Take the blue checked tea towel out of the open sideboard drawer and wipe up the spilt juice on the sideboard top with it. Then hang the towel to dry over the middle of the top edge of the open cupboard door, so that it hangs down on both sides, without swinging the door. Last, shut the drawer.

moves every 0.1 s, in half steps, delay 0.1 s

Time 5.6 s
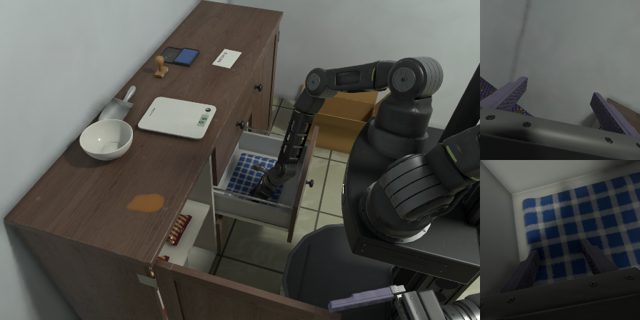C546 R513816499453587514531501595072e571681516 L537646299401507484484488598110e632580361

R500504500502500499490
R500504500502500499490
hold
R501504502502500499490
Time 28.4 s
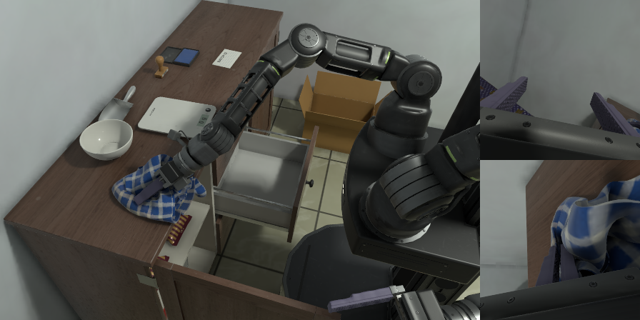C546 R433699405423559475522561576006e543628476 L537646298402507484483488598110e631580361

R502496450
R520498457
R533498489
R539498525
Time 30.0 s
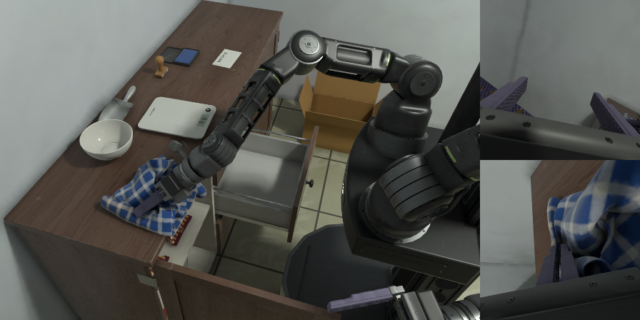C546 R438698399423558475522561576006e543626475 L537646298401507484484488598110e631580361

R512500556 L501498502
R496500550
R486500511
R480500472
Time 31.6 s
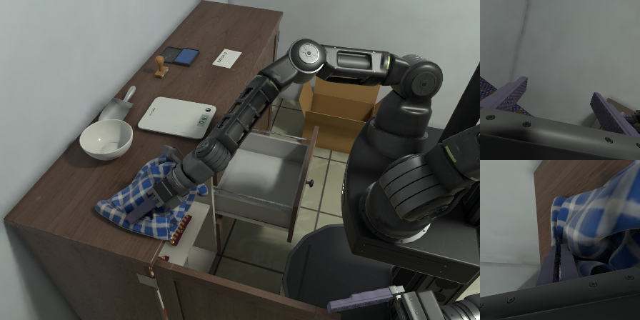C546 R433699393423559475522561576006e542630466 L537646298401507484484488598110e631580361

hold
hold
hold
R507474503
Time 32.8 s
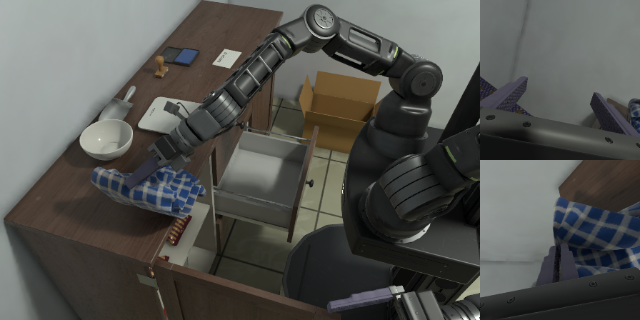C546 R439663394423558472523565572006e547612474 L537646298401507484484488598110e631580361

R518398506496500500500
R518398503496500500500
R520398502494500499500
R524398497494498499500
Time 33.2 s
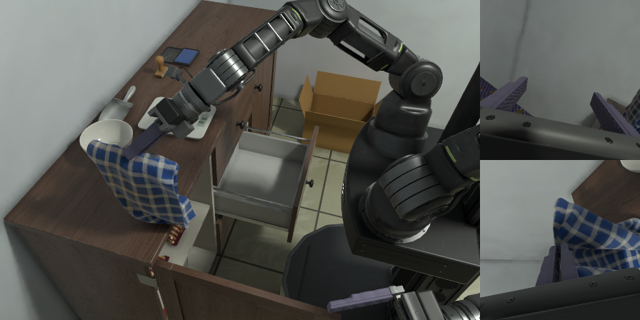C546 R443638394424557470523568569006e553602477 L537646298401507484484488598110e631580361

R529402489496498500500
R536408475496500500500
R544416461494498499500
R553432448496498498500
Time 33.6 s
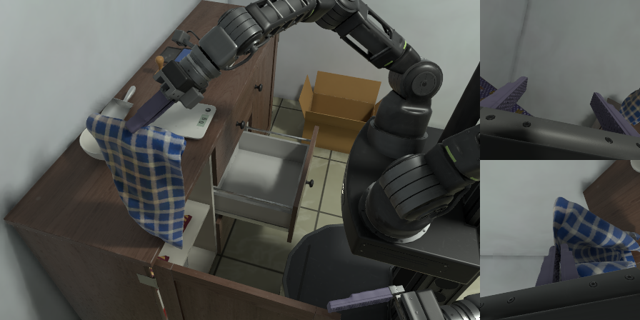C546 R450619390424557467523570568006e556597475 L537646298401507484484488598110e631580361

R560450437496498498500
R562464429497498499500
R563476423499496498500
R562486422499496498500
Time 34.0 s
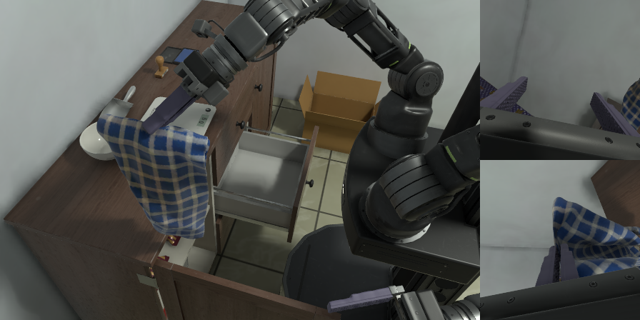C546 R464609373426558464523571567006e560591465 L537646298401507484484488598110e631580361

R561492420497498499500
R562494422497498499500
R564496420499496498500
R563496419499496498500
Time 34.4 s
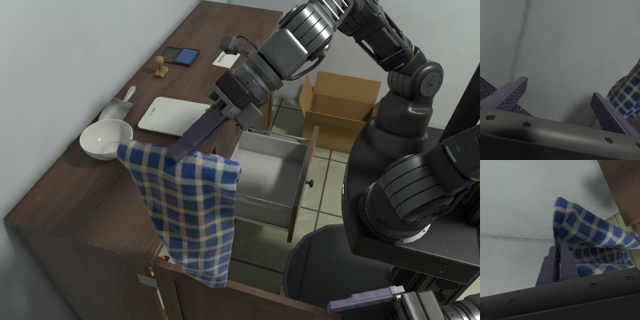C546 R478608354428558462522571567006e563590454 L537646298401507484483488598110e631580361

R561494420497496499500
R560494423497496499500
R556494430
R545494444499498498500
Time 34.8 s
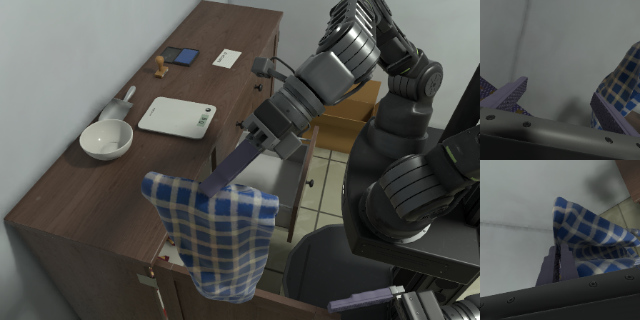C546 R491607337430558460521571567006e567591440 L537646298402507484483488598110e631580361

R532496461
R516498481
hold
hold
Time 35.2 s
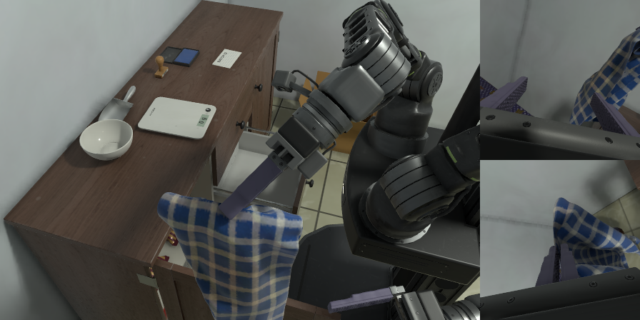C546 R496607331430559459521571567006e569592435 L537646298401507484484488598110e631580361

hold
hold
hold
hold
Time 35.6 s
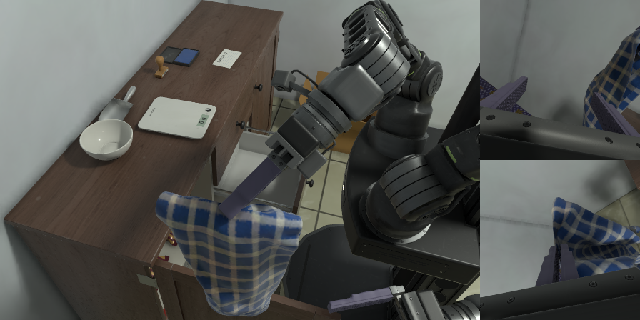C546 R495607331430559459521571567006e569592435 L537646298401507484484488598110e631580361

hold
hold
hold
hold
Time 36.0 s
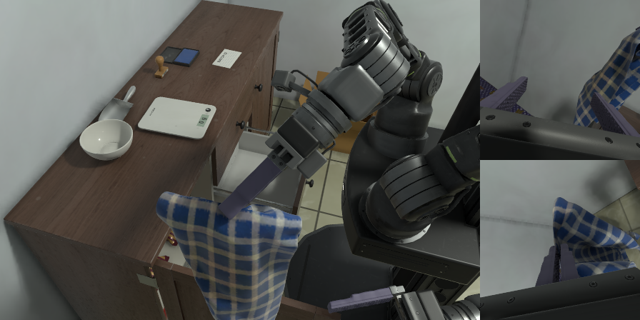C546 R495607331430559459521571567006e569592435 L537646298401507484484488598110e631580361

hold
hold
hold
hold
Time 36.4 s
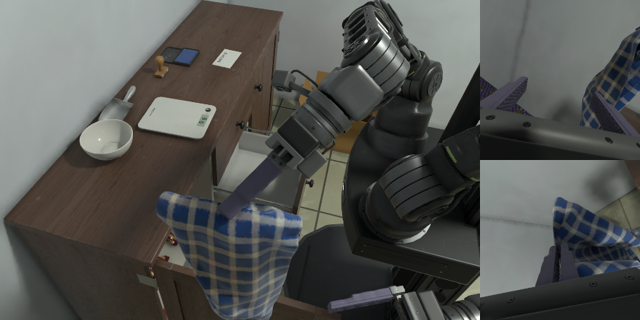C546 R495607331430559459521571567006e569592435 L537646298401507484484488598110e631580361

hold
hold
hold
hold
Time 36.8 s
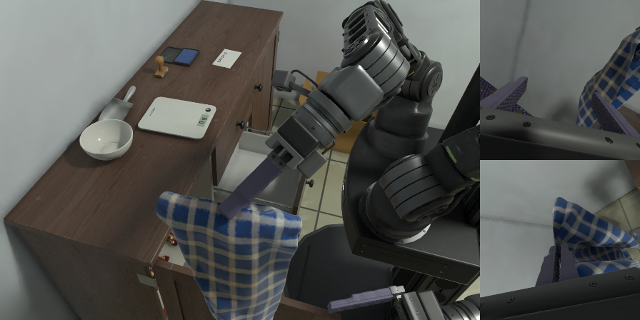C546 R495607331430559459521571567006e569592435 L537646298401507484484488598110e631580361

hold
hold
hold
hold
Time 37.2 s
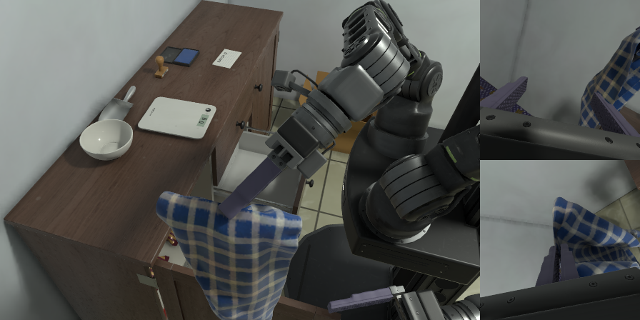C546 R495607331430559459521571567006e569592435 L537646298401507484484488598110e631580361

hold
hold
hold
hold
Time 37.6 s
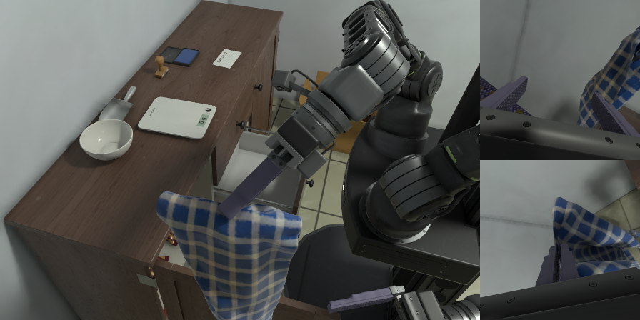C546 R495607331430559459521571567006e569592435 L537646298401507484484488598110e631580361

hold
hold
hold
hold
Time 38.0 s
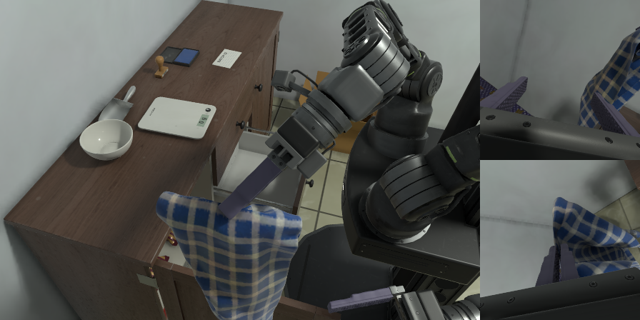C546 R495607331430559459521571567006e569592435 L537646298401507484484488598110e631580361

hold
R501524502500498500500
R500554500499496498500
R498576501499494498500
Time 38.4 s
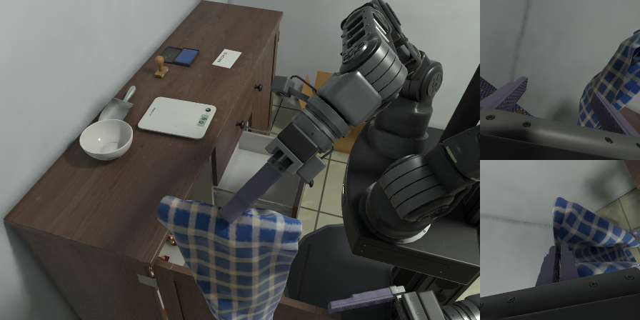C546 R495613330431559458521571567006e567593437 L537646298401507484484488598110e631580361

R498592501499492498500
R500600500499490498500
R500602500499490498500
R500602500501492497500
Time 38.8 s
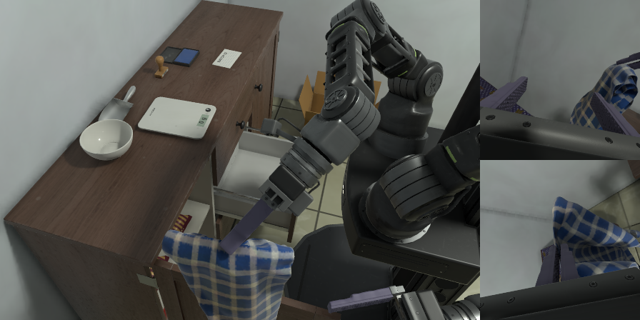C546 R495635330434560454517571568006e562595444 L537646298401507484484488598110e631580361

R500602500501492497500
R503600505499490498500e474528511
R504596514499492498500e476526518
R509584530499492498500e481516526
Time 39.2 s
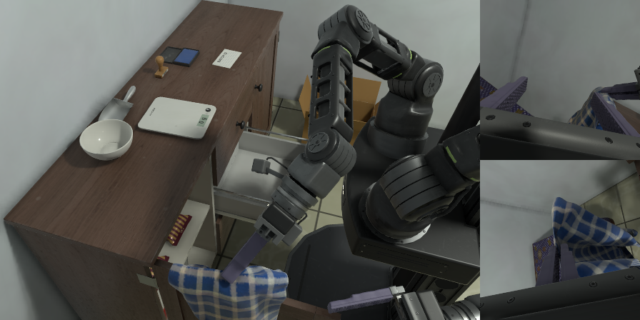C546 R495658331438561450514571569006e557601446 L537646298401507484484488598110e631580361

R515570543500492500500e484506538
R517562553500494500500
R518554559500494500500
R521548565500494500500
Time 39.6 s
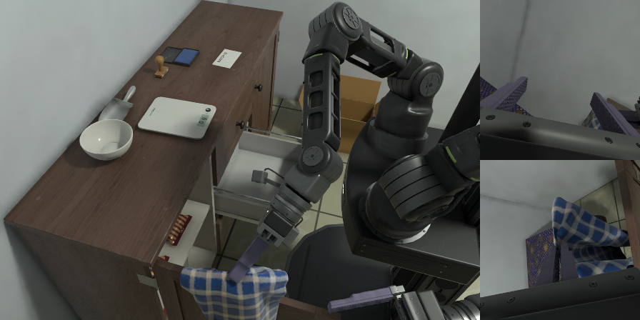C546 R499672342441561447510571570006e554601456 L537646298401507484484488598110e631580361

R522544569499494498500
R523538571499492498500
R522534573500492500500
R524536572500492500500e492520574
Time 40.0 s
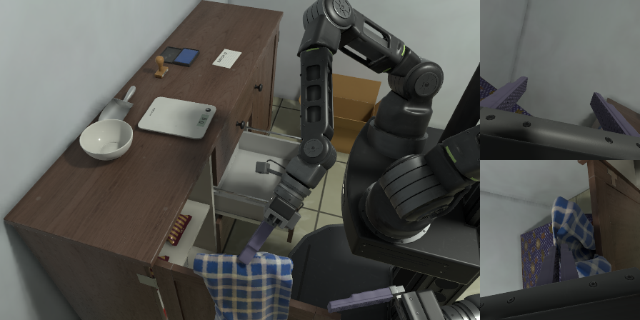C546 R503681355444561444507572570006e553602467 L537646298401507484484488598110e631580361

R523544568500492500500e485544578
R518554559500492500500e479568576
R513562548499492498500e481572564
R511564536497492499500e485568544
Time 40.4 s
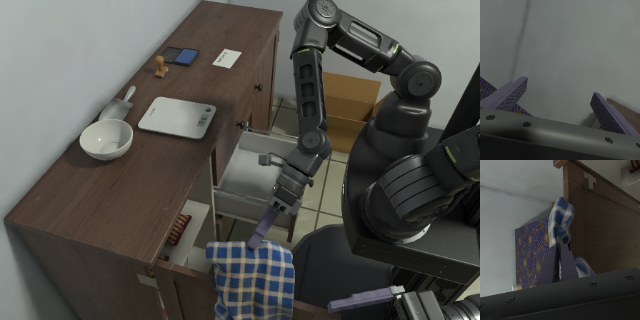C546 R508692369447561440503571570006e550611484 L537646298401507484484488598110e631580361

R509562522498494501500e485576537
R505556511500494500500e487572525
R500552504500494500500e490554511
R501550497500494500500
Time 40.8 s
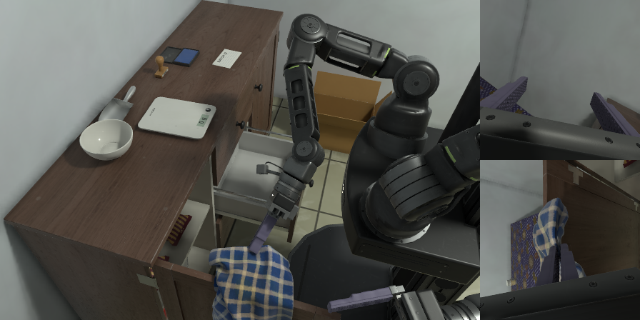C546 R509707373451560437500572569006e546629493 L537646298401507484484488598110e631580361

R500548493500496500500
R497546492500496500500
R499538494500496500500
R499522498
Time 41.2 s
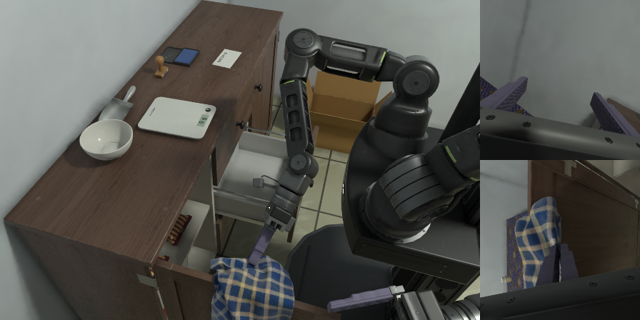C546 R509717371453560435497572569006e544638491 L537646298401507484484488598110e631580361

hold
hold
hold
R503498501500500500533
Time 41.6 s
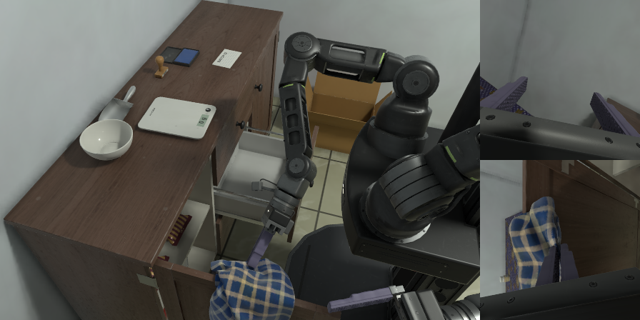C546 R508718371453560436497572569006e544639491 L537646298401507484484488598110e631580361

hold
hold
hold
hold
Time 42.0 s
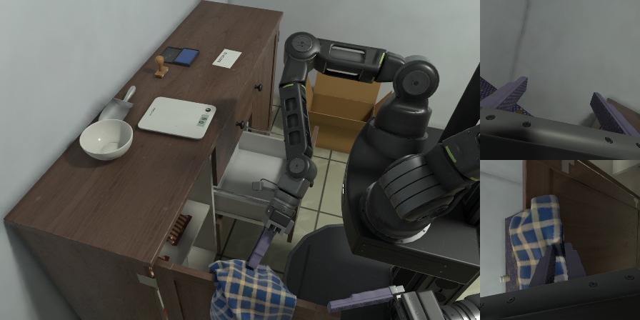C546 R508718371453561436497572569023e544639491 L537646298401507484484488598110e631580361

hold
hold
hold
R502498503
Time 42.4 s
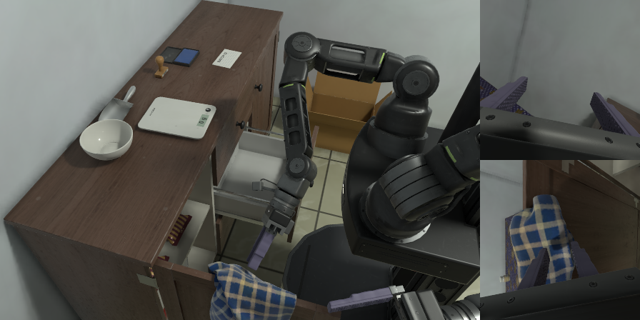C546 R508717371453561436497572569039e544638491 L537646298401507484484488598110e631580361

R511488521
R521478546
R532476570501498502500
R538480587502498503500e541472578
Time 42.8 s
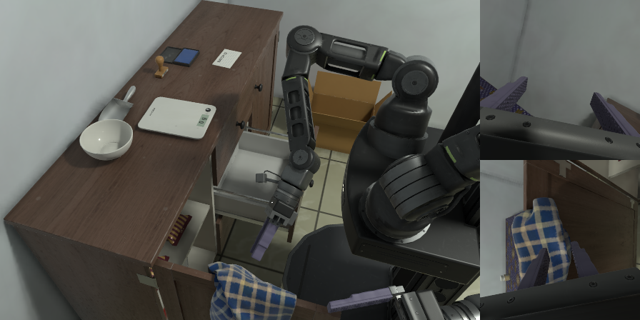C546 R513714381453561436497572570039e548635500 L537646298401507484484488598110e631580361

R530504597504500507500e546488577
R516532598506500510500
R510548595507498512500
R507554595508498514500
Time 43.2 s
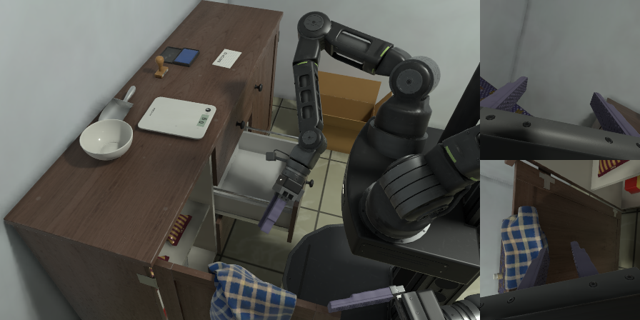C546 R517719402449560438491568573039e559636517 L537646298401507484484488598110e631580361

R507556595510498513500
R507556595510498513500e562530558
R504556594508498514500e569532554
R504556594508500514500 Le503500501
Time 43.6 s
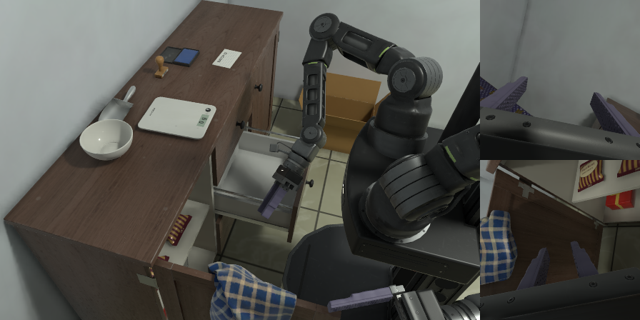C546 R519732423444559441483561577039e574644531 L537646299401507484484488598110e631581362

R507556595510500513500
R509554594510498513500
R511554594510500513500
R518552593512502511497
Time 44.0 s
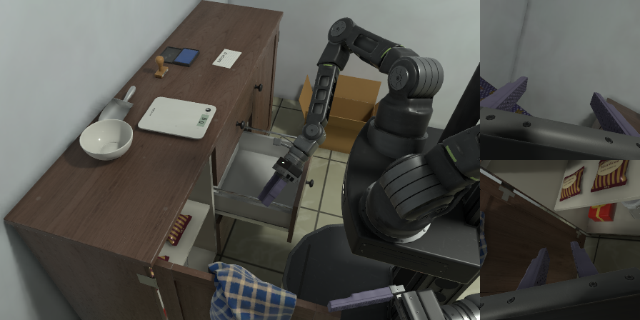C546 R521744444438557446477553582039e594653540 L537646299401507484484488598110e632580361

R529550593515504512500e597530520
R540546591515506512500e604528513
R549540587516508511500
R559536583519510507492
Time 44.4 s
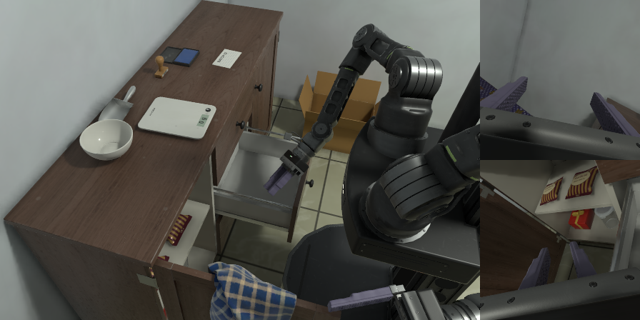C546 R528753462432557454476543587036e611658543 L537646299401507484484488598110e632580361

R569532577519514507500
R578526572520516506495e600496487
R583520566522518505500e588488483
R587516561521518503495e588486476
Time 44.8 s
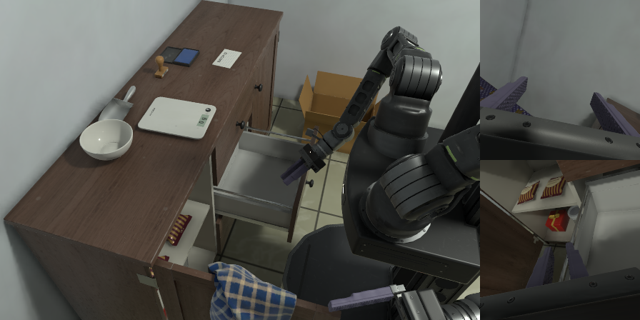C546 R547760481424560473486525596023e639658540 L537646299401507484484488598110e632580361

R591514559521518503500e591484469
R593512555521520503495e582484465
R593512555521520503500
R590514555521518503500
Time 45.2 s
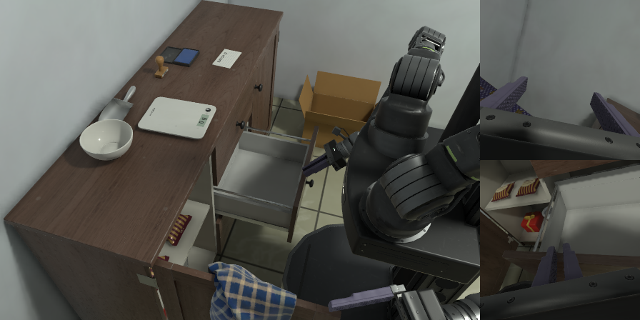C546 R565763492421560492498511599013e654655535 L537646299401507484484488598110e632580361

R568538545517514504500
R542566533511510503500
R516568518506506501500
R500554507502504499503
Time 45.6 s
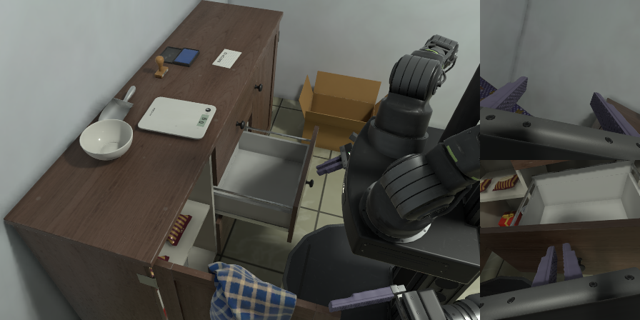C546 R579773501419558506507500600013e663659528 L537646299401507484484488598110e632580361

R494530501
R496510500
hold
R500500500500500500495
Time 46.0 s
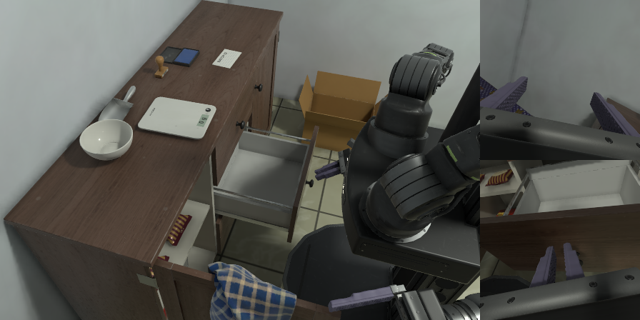C546 R578779502419559507509500600016e662666527 L537646299401507484484488598110e632580361

hold
hold
hold
hold
